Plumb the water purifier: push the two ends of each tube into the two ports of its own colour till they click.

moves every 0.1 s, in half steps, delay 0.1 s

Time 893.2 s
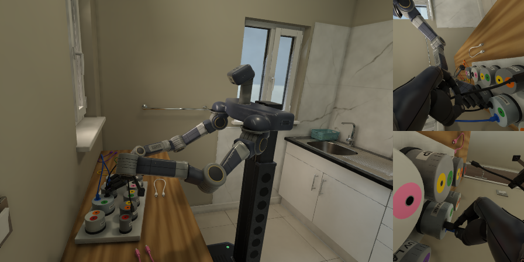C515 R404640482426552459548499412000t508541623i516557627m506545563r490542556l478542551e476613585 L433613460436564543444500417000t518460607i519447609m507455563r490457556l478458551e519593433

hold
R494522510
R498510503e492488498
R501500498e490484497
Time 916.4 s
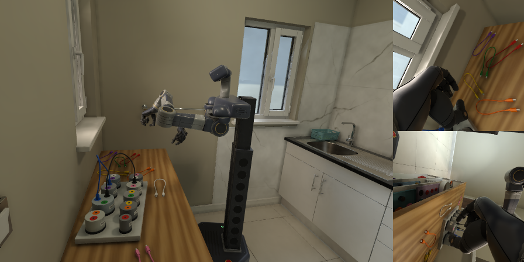C515 R466631652439554442569499427018t515524624i515570625m506544574r490541566l479539560e550615722 L423592610495598479597500476011t518471606i518435608m506457574r490460566l479461559e460558540

B507471480
B504485489
hold
hold
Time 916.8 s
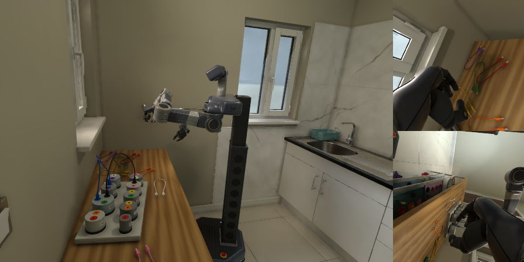C515 R467631667436554445565500424018t515524624i515570625m506544574r490541566l479539560e552615730 L421591627494598480596500471011t518471606i518435608m506457574r490460566l479461559e456558551

hold
hold
hold
hold
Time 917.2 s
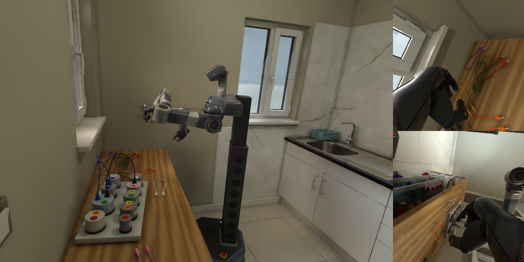C515 R467631665436555446565500424018t515524624i515570625m506544574r490541566l479539560e552615730 L421591625494598480596500471011t518471606i518435608m506457574r490460566l479461559e456558551

hold
hold
hold
L489522498
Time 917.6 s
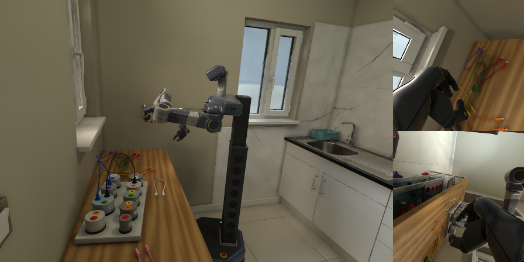C515 R467631666436555446565500424018t515524624i515570625m506544574r490541566l479539560e552615730 L421591626494598480596500471011t518471606i518435608m506457574r490460566l479461559e456558551

L474548501
L462568501
L456578500e497538498
L453584501
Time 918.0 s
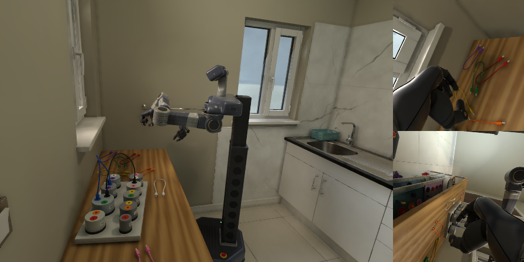C515 R467631666436555446565500424018t515524624i515570625m506544574r490541566l479539560e552615730 L414603626494598480596500471011t518471606i518435608m506457574r490460566l479461559e455565552

L453586501
L453586501
L453584501e499544513
L453584501e499538518
